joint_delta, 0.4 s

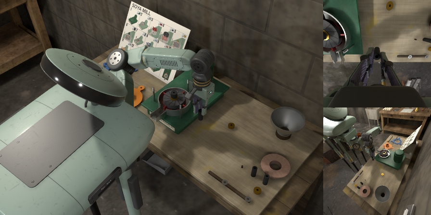R joints -46 108 60 119 59 104 104, 559 -119 219, 0 -1 -100, -12 -99 1, 17. Torso joints 588. Base. Camera -303 -647 1285, 53 45 -72, 61 -79 -5

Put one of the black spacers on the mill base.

R357520463482464530635483 B500500500
